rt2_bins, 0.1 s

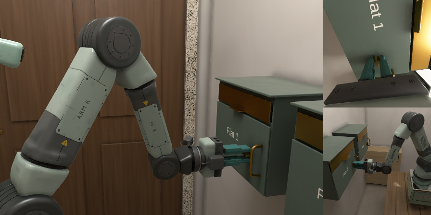R 523 115 1140, 100 0 0, 0 0 100, 20. Camera 145 -557 1443, 21 95 -23, 98 -22 0

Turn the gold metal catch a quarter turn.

0 128 128 128 127 128 128 201
